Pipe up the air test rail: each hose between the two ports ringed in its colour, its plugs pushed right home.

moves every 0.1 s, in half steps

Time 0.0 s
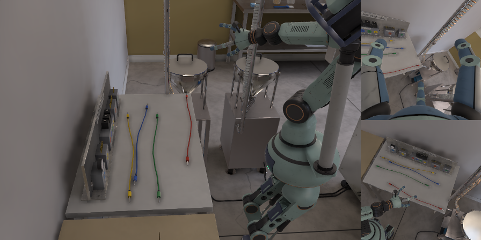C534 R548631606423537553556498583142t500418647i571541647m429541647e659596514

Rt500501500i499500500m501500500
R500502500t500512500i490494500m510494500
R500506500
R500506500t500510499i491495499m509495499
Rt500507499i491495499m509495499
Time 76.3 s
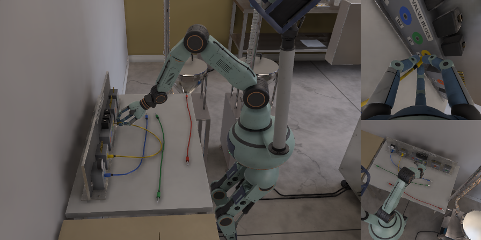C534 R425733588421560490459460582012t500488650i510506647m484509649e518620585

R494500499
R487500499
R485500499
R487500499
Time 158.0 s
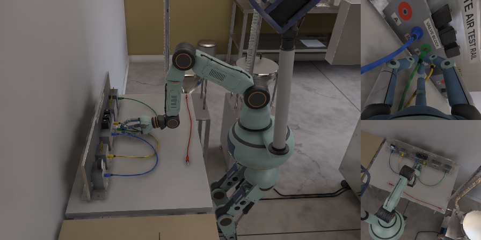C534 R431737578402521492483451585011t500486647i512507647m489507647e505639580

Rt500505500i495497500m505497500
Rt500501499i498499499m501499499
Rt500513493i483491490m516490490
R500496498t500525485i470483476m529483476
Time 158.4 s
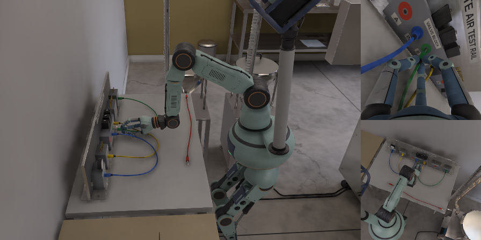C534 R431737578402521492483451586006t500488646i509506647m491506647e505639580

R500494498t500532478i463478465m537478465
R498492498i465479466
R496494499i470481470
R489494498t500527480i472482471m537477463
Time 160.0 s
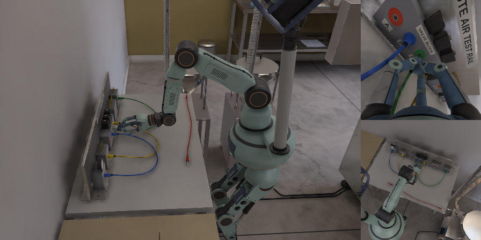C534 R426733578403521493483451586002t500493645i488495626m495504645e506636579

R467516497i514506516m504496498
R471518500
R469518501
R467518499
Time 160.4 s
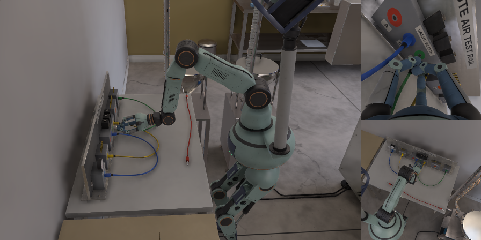C534 R426733578403522492482451585002t500492645i488495626m495504645e506636580

R467518499
hold
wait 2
R477520499t500506498i513506517m504497498
R485520499t500502498i517509518m499499499
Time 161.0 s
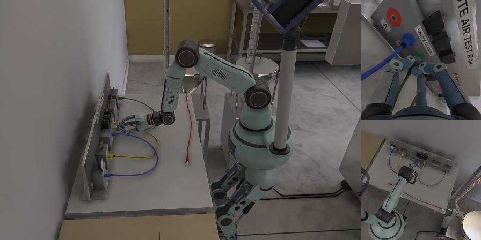C534 R425733578403522492482451585003t500492646i487494625m496503645e507636580

R492520500t500493500i524513519m491504501
R494518501t500486501i530515519m485507502
R492516502t500484502i532516519m485508502
Rt500484502i535518519m486506502
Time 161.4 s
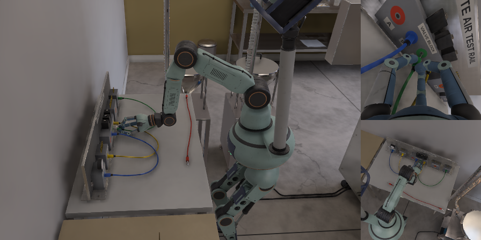C534 R427735578403522492482451585011t500481646i496499629m486510646e506637580

Rt500492499i536519519m489504501
Rt500496498i540521520m491503501
Rt500501497i541523519m493502501
Rt500503497i503502502
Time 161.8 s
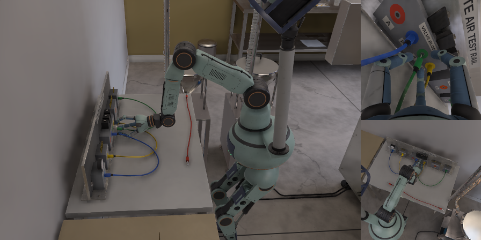C534 R425735578403521492483451585046t500474644i533518650m475513647e505638580

Rt500504499i488494498m500501500
Rt500503500i484492497m501500500
R500500500t500498503i489495498m504499500
R506502501t500498503i492496499m505498500
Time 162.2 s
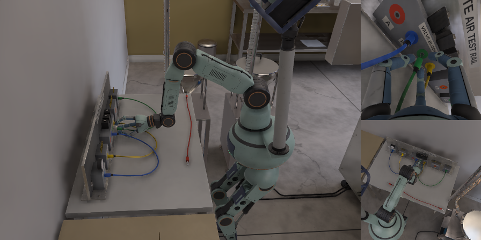C534 R426735578402521493483451586034t500477644i522513648m476513647e506638580

R510502500t500499503i494496499m505498500
R508502498t500502501i494496499m505498500
R504502499t500504500i495497499m504497500
Rt500505500i495497500m504497500
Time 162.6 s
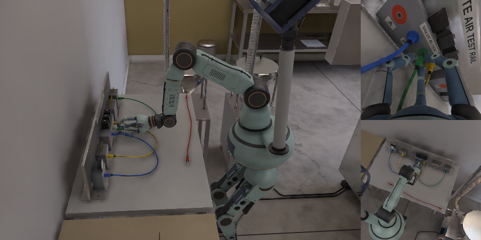C534 R427735578402521492483451586023t500477646i514508646m483510647e506638580

Rt500505500i496498500m504497500
Rt500504500i496498500m504497500
R498500500t500505500i495497500m505497500
R492500500t500505500m503499500
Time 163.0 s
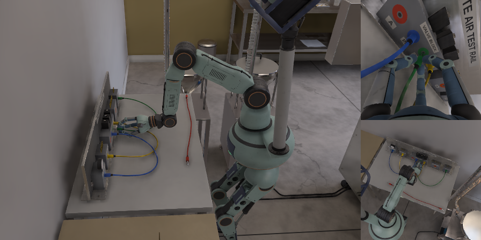C534 R427736578402521492483451586014t500482646i510506647m486508647e506638580

R484500500t500499500i495497500m500500499
R481500498t500505498i494497497m507495496
R481500498t500517491i480488485m523486485
R479502498t500528483i469482471m534480473
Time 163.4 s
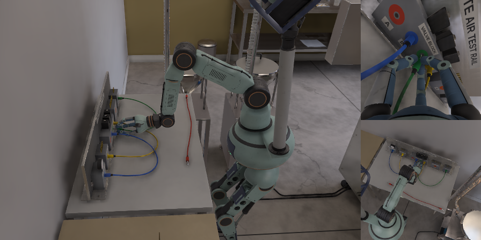C534 R425735578402521493483451586009t500484647i506504646m488507647e505638579

R475502497t500531480i467481467m537478467
R473506498i470483471m531478470
R476510503t500526482i472488474m523479474
hold
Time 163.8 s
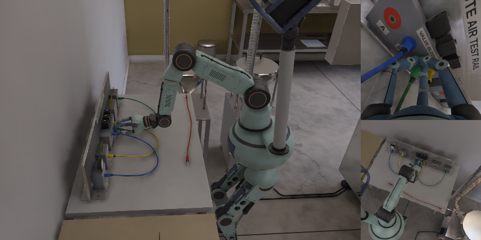C534 R420735576402520492482451585000t500488645i503496641m504507641e505639579

Rt500501502i506509505m492495506
hold
Rm494495505
Rt500502500i507508504m494497503
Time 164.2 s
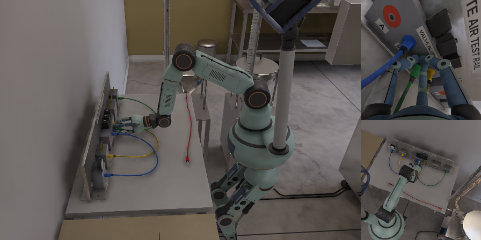C534 R420735577402520492483451585002t500488647i508500645m501506645e505639579

Rt500488499i512511502m477508502
Rt500486499m473510501
Rt500487499i511510502m472510500
Rt500492499i511510503m479507499
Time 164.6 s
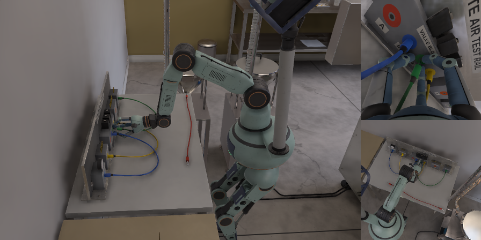C534 R420736577402521492483451585025t500475646i513505643m480512646e505639579

Ri512511504m486504499
Rt500499500i512511505m493502500
Rt500501500i512511505m498501501
Rt500502500i513511505m502500501
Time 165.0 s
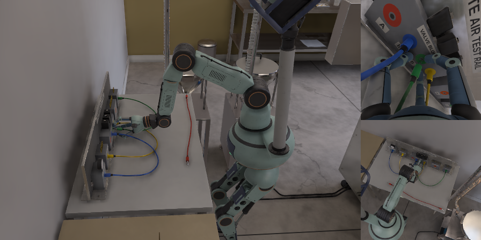C534 R420736577402521492483451585037t500473646i515509643m468515645e505639579

Rt500502501i514511506m505499501
Rt500503501i514511506m506499501
Ri515511506m507498501
Rt500502500i515511506m507498500
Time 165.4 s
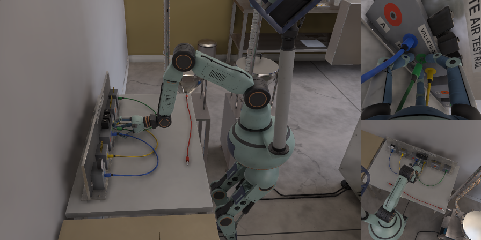C534 R421736577402521492483451586032t500476647i517510644m475513647e505639579

Rt500502500i515512506m507498500
Ri516512506m506499500
Ri516512506
Ri516513506
Ri517513506
Rm501500500
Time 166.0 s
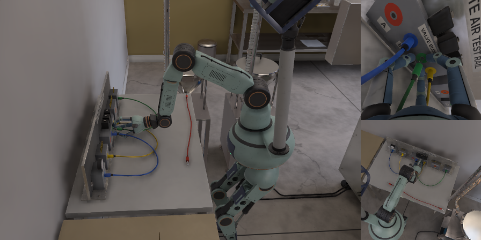C534 R421736577402521492483451586027t500478647i518510645m481511647e505639579

Ri517513507
Rt500499500i518514507
Rm499500500
hold
Ri519515506
R496496501i520515506m499501500
R506496501m499501500
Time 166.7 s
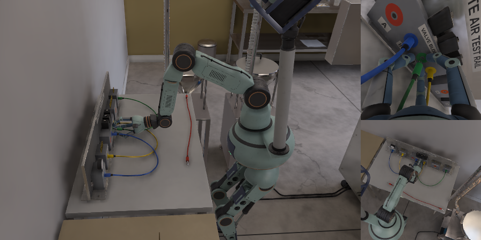C534 R421736577402521492483451586028t500477647i518511646m481511647e505639579

R515496503
R519498502i515512503m499501500
R523498501i507506500m499501500
R527498502i492494497
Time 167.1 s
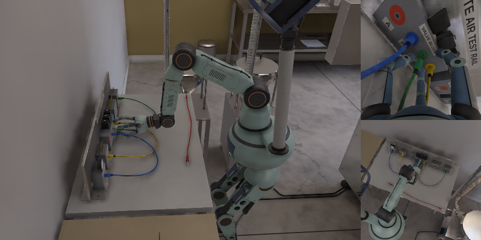C534 R425735577402520492483451586043t500477647i536524652m481511647e505638579

R527498502i485489495m499501500
R523498501i486489496
R516498500i491493497m499501500
R511500502
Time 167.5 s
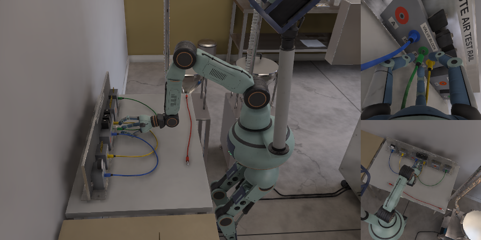C534 R430735577402521492483451586032t500477647i522513647m480512646e506637580

hold
hold
R500500500t500502500i498499500m501500500
Rt500505500i496497500m504498500
hold
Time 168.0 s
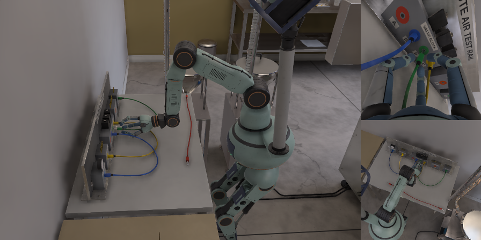C534 R431735578402521492483451586028t500479647i519511647m480511646e506637580

Rt500505500i496497500m504498500
Rt500505500i495498500m504498500
Rt500505500i495498500m504498500
Rt500505500i495497500m504498500
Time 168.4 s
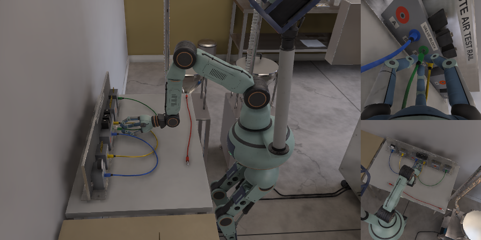C534 R431735578402521492483451586018t500484647i514508647m484509647e506637580

Rt500505500i495497500m505498500
Rt500505500i495497500m505497500
Rt500499500i495497500m500500499
Ri495497499m499500499
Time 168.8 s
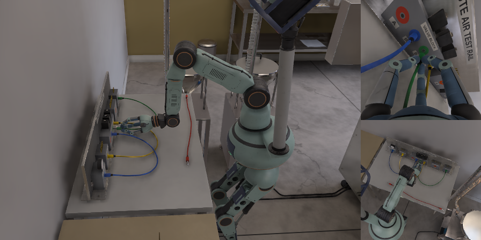C534 R431735578402521492483451586008t500489647i508505647m488508648e506637580

Rt500499499i495497499
Ri495497500
Ri496497500
Rt500506497i493496495m507496496
